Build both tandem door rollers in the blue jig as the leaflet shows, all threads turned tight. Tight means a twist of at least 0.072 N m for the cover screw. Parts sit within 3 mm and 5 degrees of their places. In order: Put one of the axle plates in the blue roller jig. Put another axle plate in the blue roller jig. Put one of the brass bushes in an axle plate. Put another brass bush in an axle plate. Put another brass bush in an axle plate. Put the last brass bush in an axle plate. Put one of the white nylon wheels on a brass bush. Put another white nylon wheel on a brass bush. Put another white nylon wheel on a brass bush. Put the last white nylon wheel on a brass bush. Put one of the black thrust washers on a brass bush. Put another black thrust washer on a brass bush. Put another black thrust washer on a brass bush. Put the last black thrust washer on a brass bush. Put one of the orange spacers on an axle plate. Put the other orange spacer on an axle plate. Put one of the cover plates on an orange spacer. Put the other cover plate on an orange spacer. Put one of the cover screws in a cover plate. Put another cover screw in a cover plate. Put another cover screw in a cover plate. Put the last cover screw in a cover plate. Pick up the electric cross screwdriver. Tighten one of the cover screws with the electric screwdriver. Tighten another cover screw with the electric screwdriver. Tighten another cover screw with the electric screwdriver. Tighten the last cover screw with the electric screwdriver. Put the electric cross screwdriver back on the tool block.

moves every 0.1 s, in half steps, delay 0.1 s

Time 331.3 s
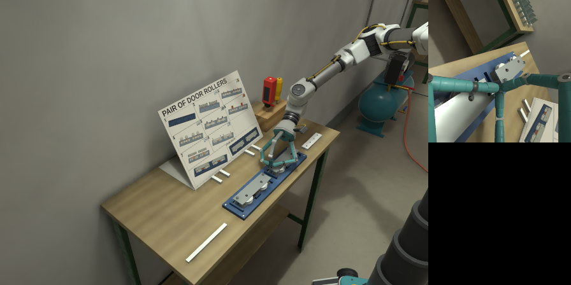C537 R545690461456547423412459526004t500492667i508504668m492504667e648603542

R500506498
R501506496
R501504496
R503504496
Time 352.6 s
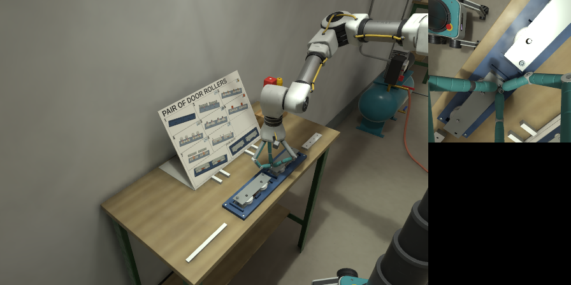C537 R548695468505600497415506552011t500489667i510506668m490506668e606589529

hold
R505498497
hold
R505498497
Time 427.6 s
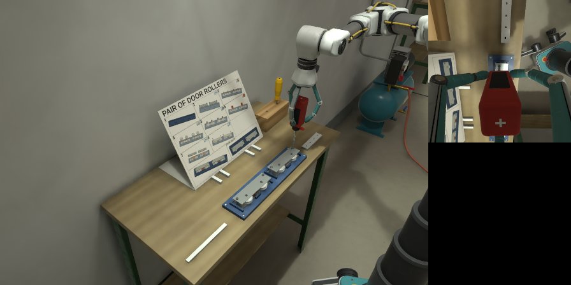C537 R573659495500600500534499406044t500471699i526512699m477513699e649586547

R501498496
R501500496
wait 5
Rt501517496i480486494m512489496
R503500496500502500500
hold
Rt501517496i479486493
hold
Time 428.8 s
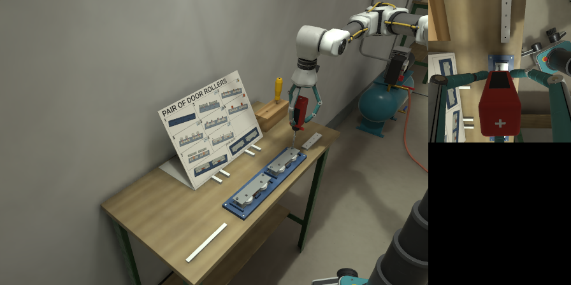C537 R573659495500600500534500406043t500471699i526513699m477512699e648586547

hold
hold
R502496498
hold
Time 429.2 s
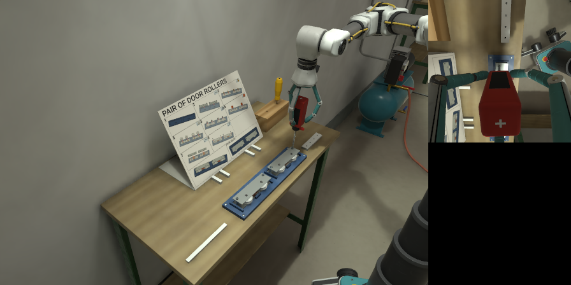C537 R573659495500600500534500406043t500471699i526513699m477512699e648586547

hold
hold
hold
hold
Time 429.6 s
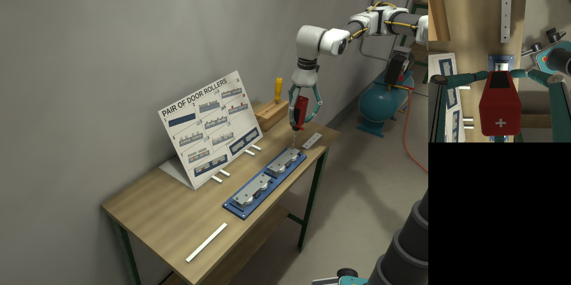C537 R573659495500600500534499406043t500471699i526513699m477513699e648586547

R501496496
R501496496500500500500
R501496496500492500500
R501496496500484500500
R502496498500482500500
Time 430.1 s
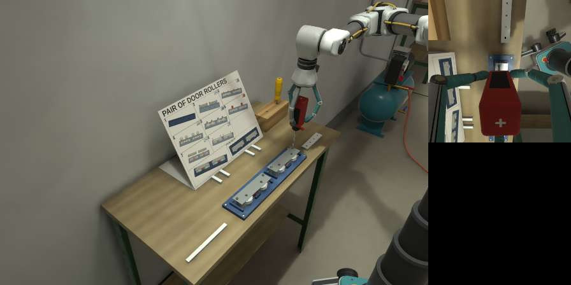C537 R573659495500600500536499407043t500471699i526513699m477512699e648586547

R502496498500482500500
R502494498500484500500
R503492496500486500500t501518496i480484493m514491496
R501482496
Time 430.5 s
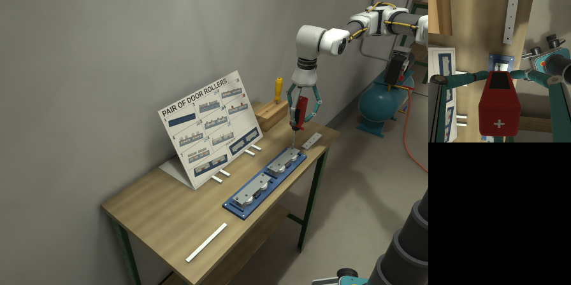C537 R573658495501600499544499410043t500471699i525514699m475511699e648586547

R500470498
R497450510t501517496
R492436529
R483442562500502500500
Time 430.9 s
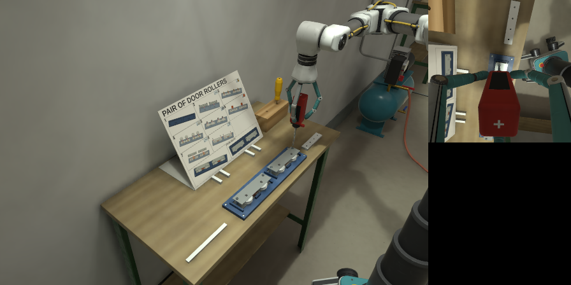C537 R573654496501600499547499412043t500471699i525514699m475512699e648585547

R474458595500506500500t501517496i481483493m515492495
R467474618
R463482630500506500500
R463486632502506500500
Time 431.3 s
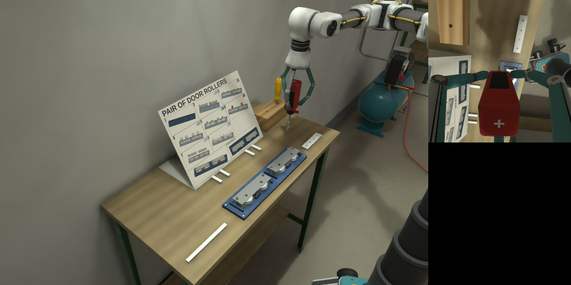C537 R568648510501600499545499411043t500471699i525513699m476512699e651581548

R462486634502508500500
R462484634502508502500
R463484632502508502500
R463486628502506502500
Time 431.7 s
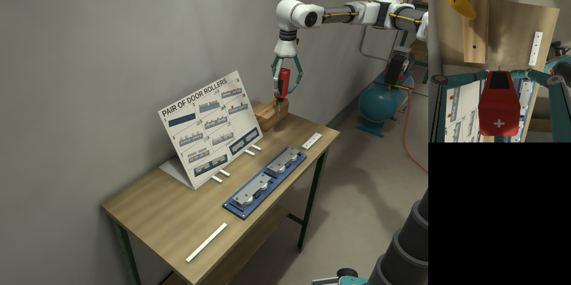C537 R562647532501600499542499409043t500471699i525513699m476512699e652580548

R467488618502506500500e478498497
R474498593
R483506562502504500500t501517496i482483493m514492496
R491510531
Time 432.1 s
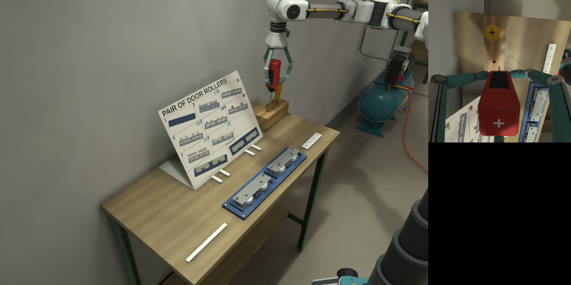C537 R557646550501600499539498408043t500471699i525513699m476512699e649580547

hold
hold
hold
hold
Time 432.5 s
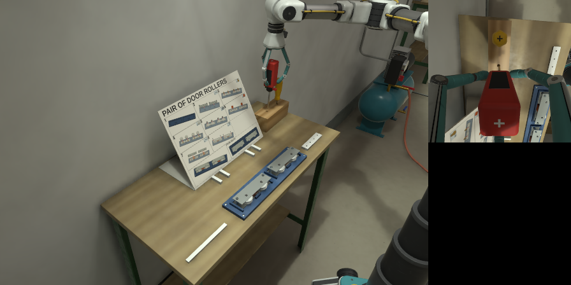C537 R556648553501600499538499408043t500471699i526513699m476512699e648581547

R498500498
R496508497
R496514497
R499518496
R501518496
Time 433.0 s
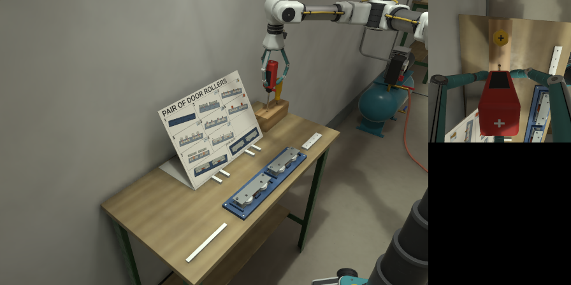C537 R556649553500600499538499408043t500471699i526513699m476512699e648581547

R501516496
hold
hold
R503498496
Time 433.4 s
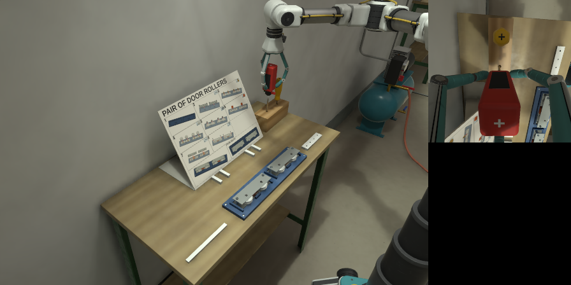C537 R555653553501600499538499408043t500471699i526513699m476512699e647582547

hold
hold
hold
R502510498
R502526498
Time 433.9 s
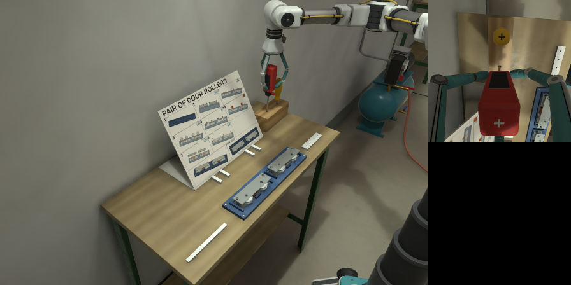C537 R555653553500600499538499408043t500471699i526513699m476512699e647582547

R503544496
R501554496
R503550496
R503542496
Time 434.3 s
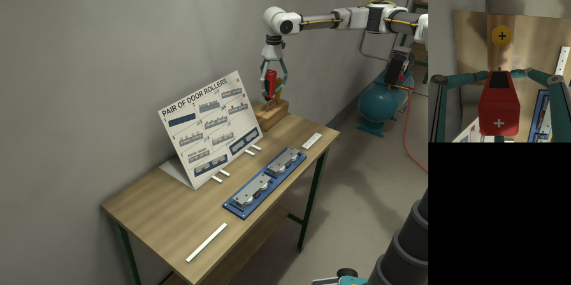C537 R555660553501600499538499408043t500471699i526513699m476512699e647584547

R502530498
R500522498
hold
hold
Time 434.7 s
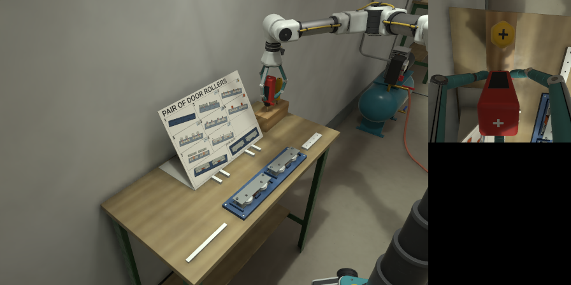C537 R555666553501600499538499408043t500471699i526513699m476512699e647586546

hold
R503496496
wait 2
Rt501509498i491492497m507496498
Rt500501500i500500501m500500501
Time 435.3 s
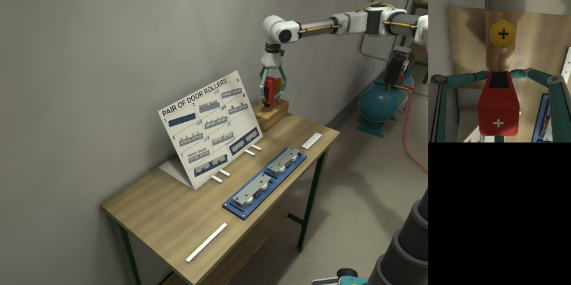C537 R555667553501600499538499408044t500471699i526513699m477513699e647586546

Rt500499500i501500500m499500500
Rt500498500i501500500m498500500
Rt500498500i501500499m498501499
Rt500498500i502501500m498501500
Rt500494500i505503500m493504500
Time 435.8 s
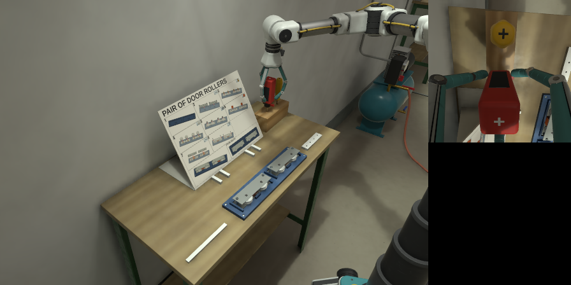C537 R555667553500600499538499408049t500468699i529514699m474514699e647586546

Rt500495500i504503500m494504500
Ri502503500
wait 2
Rm500501500
hold
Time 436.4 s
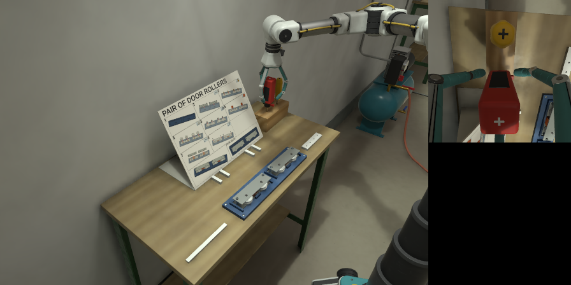C537 R555667553500600499538499408061t500463699i532518699m468519699e647586546

hold
R503478496
R503456496
R502420498
R502396498
R502380498
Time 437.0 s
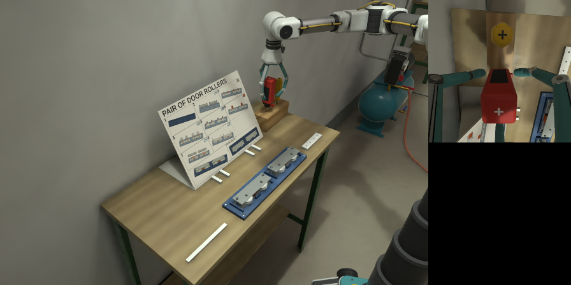C537 R555662553500600499538499408061t500463699i532518699m468519699e648585547

R501378496e492466503
R503394496
R503418496
R503448496
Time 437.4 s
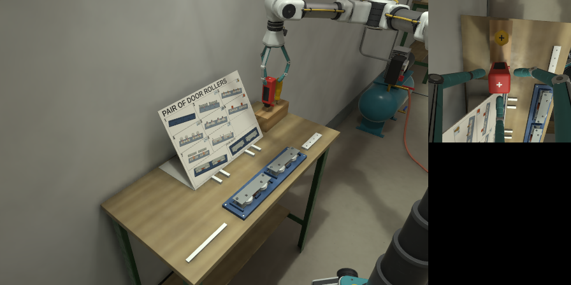C537 R555644553500600500538500408061t500463699i532518699m468519699e647580547

hold
hold
hold
hold
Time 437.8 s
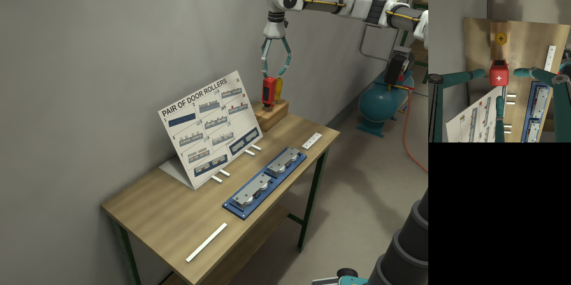C537 R555638553500600499538499408061t500463699i532518699m468519699e647578547

hold
R503484496
R503468496
R503446496
R503436496
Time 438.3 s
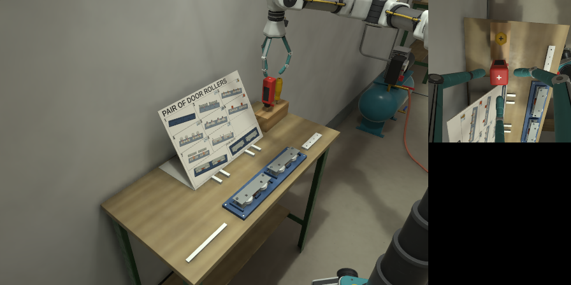C537 R555636553500600499538499408061t500463699i532518699m468519699e646578547

R503436496
R502448498
R502464498
hold
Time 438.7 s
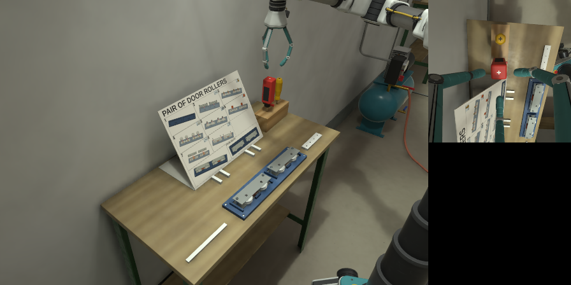C537 R556628553500600499538499408061t500463699i532518699m468519699e645576547

R503490496
hold
hold
hold
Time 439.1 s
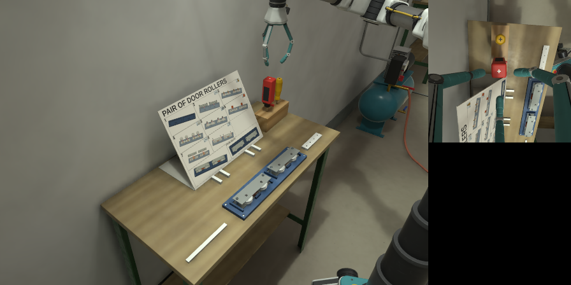C537 R556625553500600499538499408061t500463699i532518699m468519699e644576547

hold
hold
hold
hold
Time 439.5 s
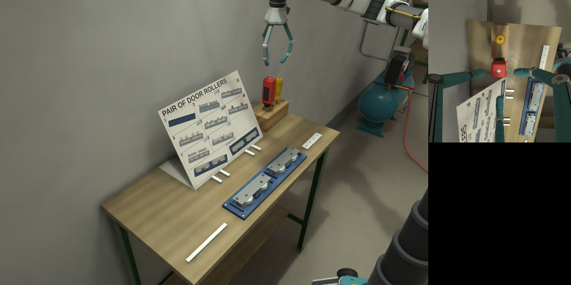C537 R556625553500600499538499408061t500463699i532518699m468519699e644576547

hold
hold
